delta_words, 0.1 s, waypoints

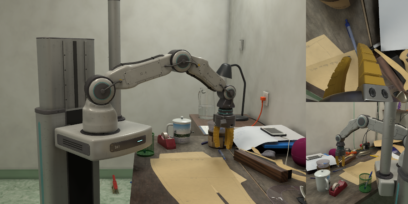R 319 428 1422, 0 100 0, 100 0 -3, 36. Camera 478, 0 16 99, 100 0 0

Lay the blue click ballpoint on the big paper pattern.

R down 1 tipaway 0 close 1
